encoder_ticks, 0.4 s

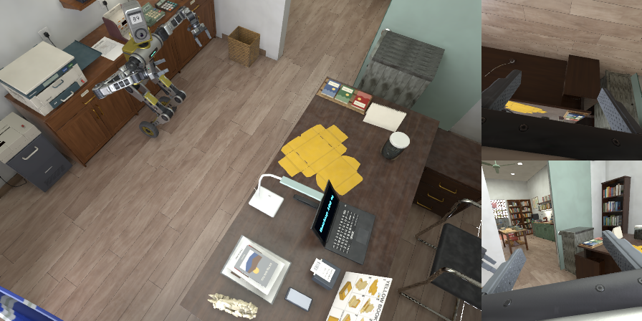R joints 58 100 -31 128 -9 12 -64, 402 -235 1157, 70 69 20, 68 -72 13, 110. L joints 116 83 -82 126 93 -85 33, 403 308 967, 58 -12 -81, 21 98 0, 110. Torso joints 229. Base. Camera 1496 -1458 2540, -21 47 -86, 92 40 0
2710,3189,1698,3509,1948,2179,1324,110,3367,2995,1113,3485,3111,1086,2421,110,229,0,0,2048

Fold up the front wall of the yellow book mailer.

2945,3143,1474,3543,2166,1836,1615,110,3367,2995,1113,3485,3111,1086,2421,110,229,0,0,2048
